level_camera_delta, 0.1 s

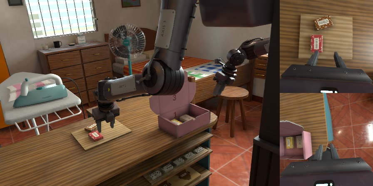R 368 441 1095, -33 93 19, 82 18 54, 24. L -199 488 901, -19 93 32, 85 -1 52, 52. Base. Camera 553, -3 35 94, 100 9 0

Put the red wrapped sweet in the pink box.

R500500500500500500500 L457507507499500501500
